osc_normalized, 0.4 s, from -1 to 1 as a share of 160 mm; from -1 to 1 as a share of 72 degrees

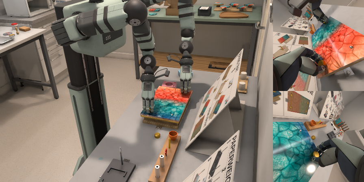R 383 -97 67, 0 0 -100, 46 -89 0, 16, tips 13 25 104, 18 54 105, 3 54 105, -10 49 102. L 434 117 67, 0 0 -100, -46 89 0, 16, tips 13 -26 104, 19 -54 105, 3 -54 105, -10 -48 102. Base. Camera 903 -893 700, -52 70 -49, 82 56 -7

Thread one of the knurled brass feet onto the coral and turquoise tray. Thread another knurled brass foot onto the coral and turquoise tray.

[0.006, -0.010, -0.003, -0.004, -0.003, -0.629, 0.97, 0.000, 0.000, 0.000, 0.000, 0.000, 0.000, 0.000, 0.000, 0.000, 0.000, 0.000, 0.000, 0.003, 0.012, 0.005, -0.009, -0.008, -0.632, 0.98, 0.000, 0.000, 0.000, 0.000, 0.000, 0.000, 0.000, 0.000, 0.000, 0.000, 0.000, 0.000, 0.000, 0.000, 0.000]
